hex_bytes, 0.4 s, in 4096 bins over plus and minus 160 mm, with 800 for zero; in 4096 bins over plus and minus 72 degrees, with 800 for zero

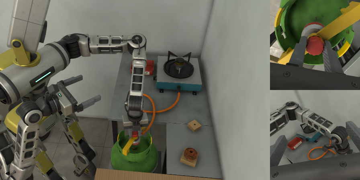R -162 587 637, 77 7 64, 63 10 -77, 110. L 10 939 699, 0 100 0, 98 0 17, 30. Base. Camera 1017, 1 68 73, 100 -1 0

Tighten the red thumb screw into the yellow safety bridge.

8008008008008008000008007FE787800800800CD3800800800
